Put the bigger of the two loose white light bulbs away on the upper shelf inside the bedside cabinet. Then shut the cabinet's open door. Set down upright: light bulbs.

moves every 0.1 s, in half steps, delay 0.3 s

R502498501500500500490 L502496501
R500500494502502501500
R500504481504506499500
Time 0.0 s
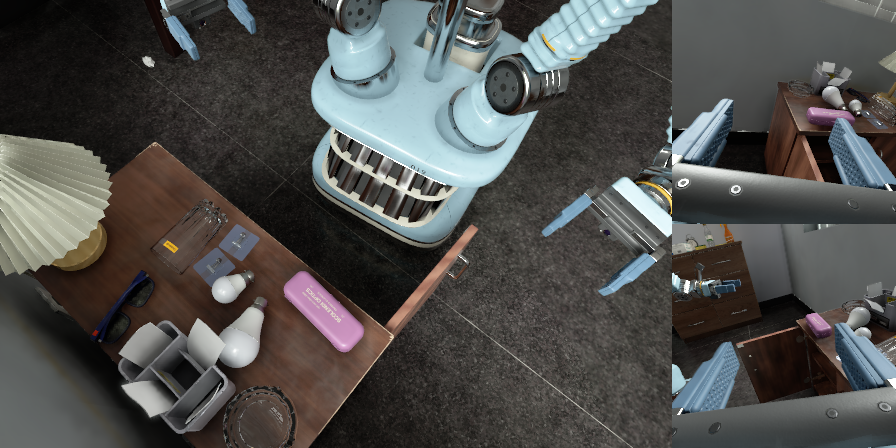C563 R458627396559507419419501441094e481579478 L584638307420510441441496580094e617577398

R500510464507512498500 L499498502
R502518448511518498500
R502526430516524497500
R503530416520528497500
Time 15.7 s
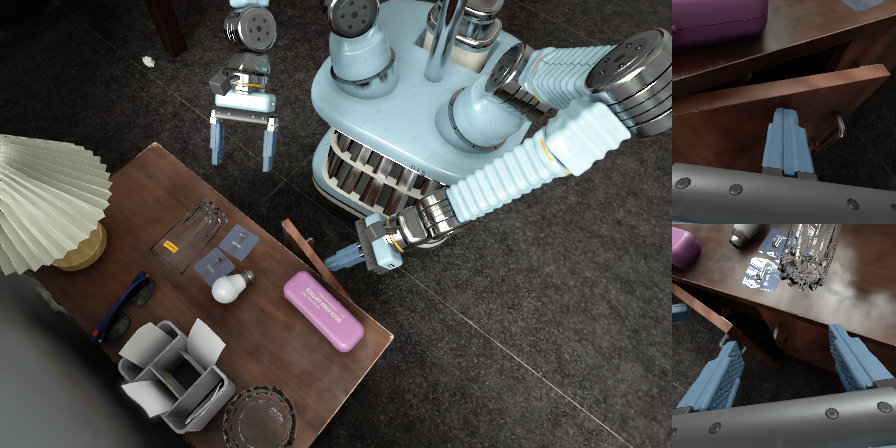C563 R460671364490568428401502516084e475580468 L499695325419555480477501597000e593598347

L485498488
L491496490
L497496497
hold
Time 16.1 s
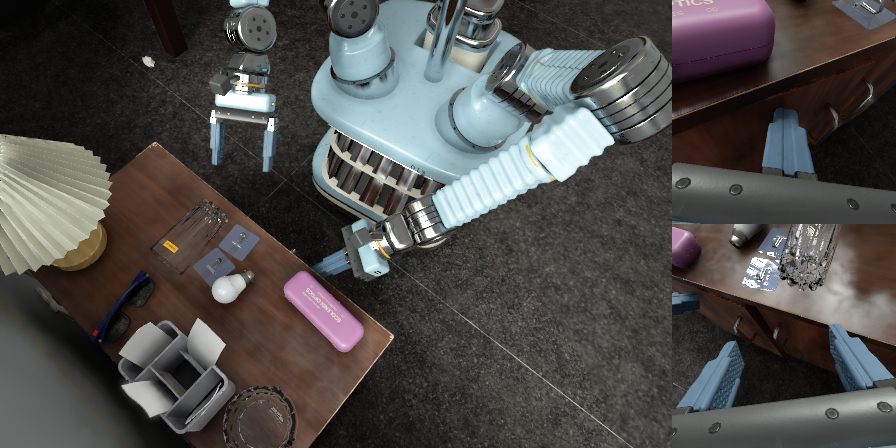C563 R460671364490568428401502516084e475580468 L494695322419554479476502597000e589599346

hold
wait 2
R502498501 L501494503
hold
hold
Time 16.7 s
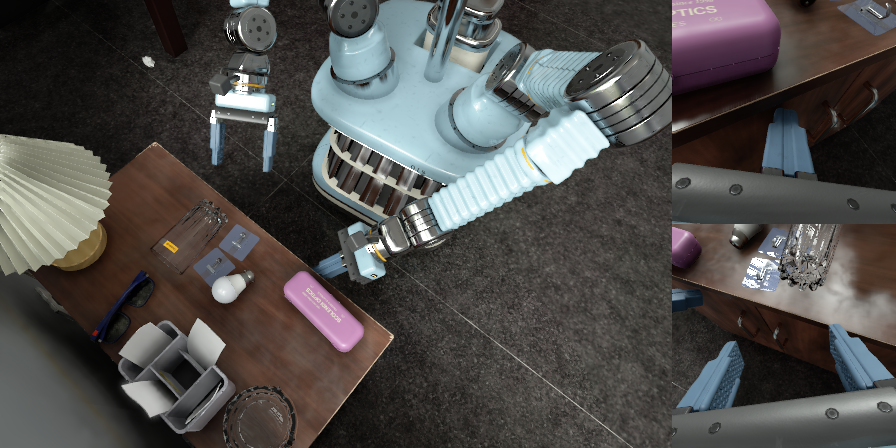C563 R460671364490568428401502516084e475580468 L492695321419554478476503597000e588600346

hold
L512490502
L523480506498500499540
L539470510498500499540
L551462512500500500540
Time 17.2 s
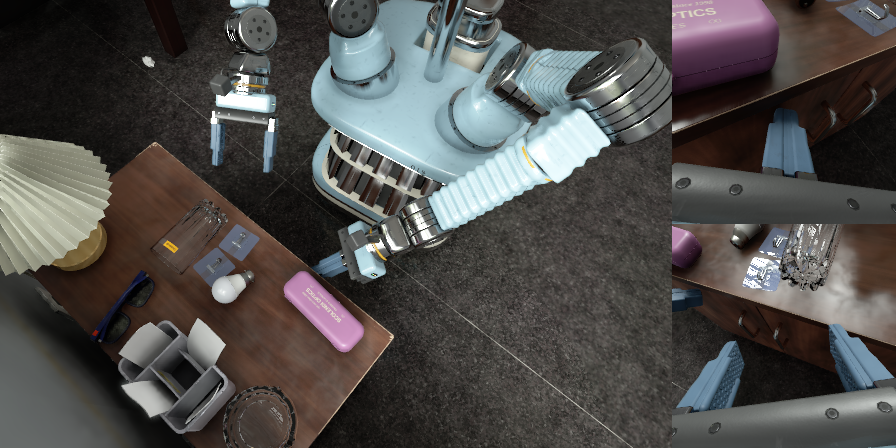C563 R460671364490568428401502516084e475580468 L493695321419554478476503597000e588600346

L565452513500500500540
L570444512500500500540e579468547
L564448510500500500540
L554456509500500500533
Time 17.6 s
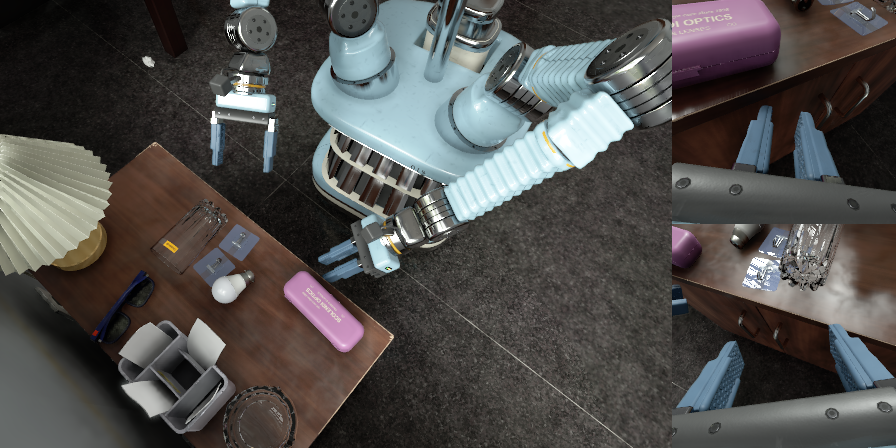C563 R460672364490568428401502516084e475580468 L500690322419554478475503597032e595595350

L538468507
L526476503
L514486503
hold
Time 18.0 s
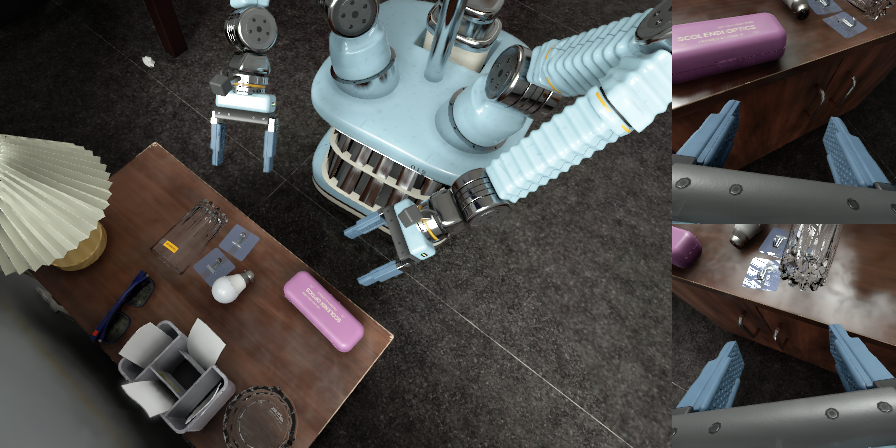C563 R460671364490568428401502516084e475580467 L513680324419554477475504597090e609589361

hold
L500498500
hold
hold
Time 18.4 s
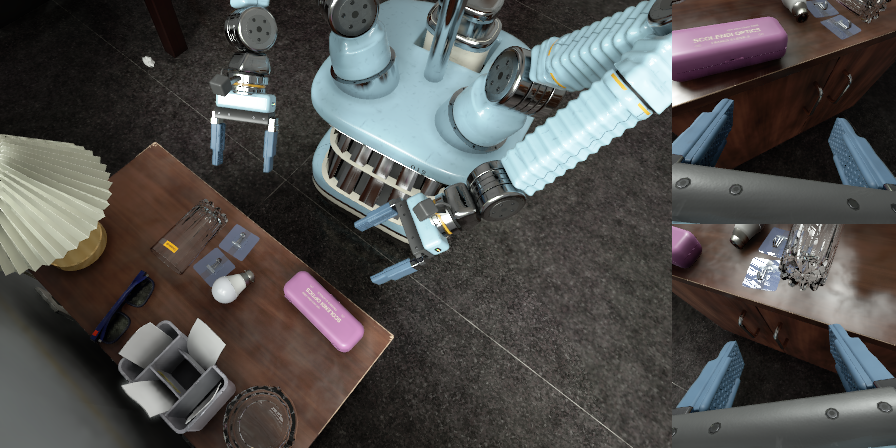C563 R460671364490568428401502516084e475580467 L516677325419554477475503597094e612587365

hold
hold
hold
hold
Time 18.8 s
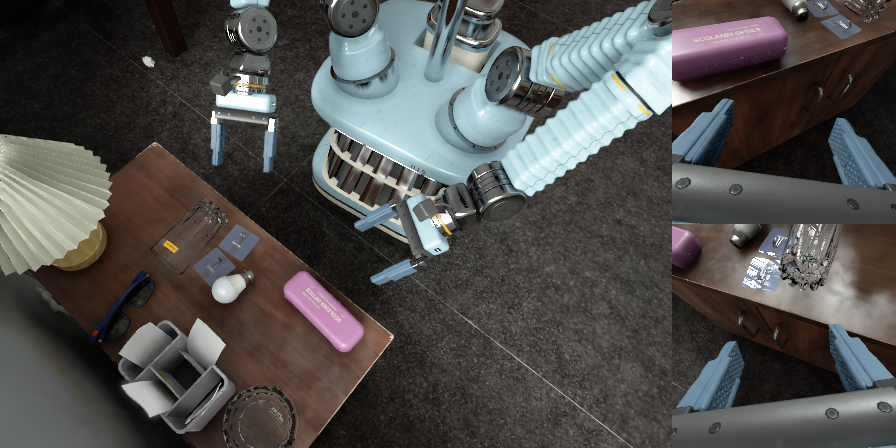C563 R460671364490568428401502516084e475580467 L516677325419554477475503597094e612587365

hold
hold
hold
hold
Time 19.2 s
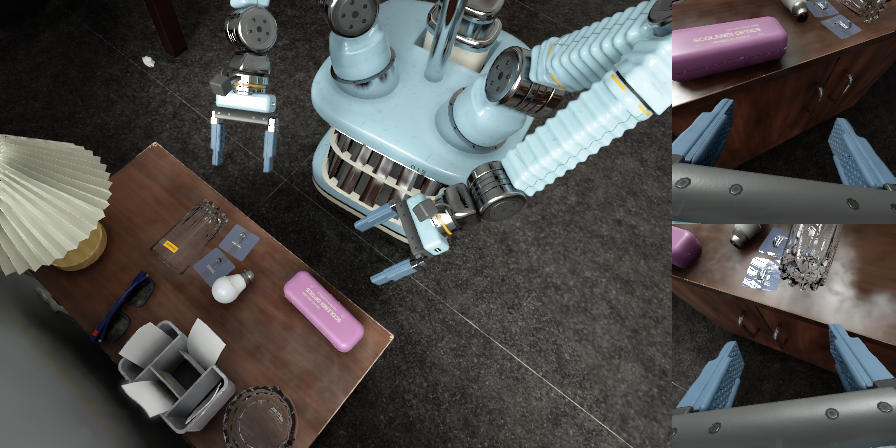C563 R460671364490568428401502516084e475580467 L516677325419554477475503597094e612587365

done
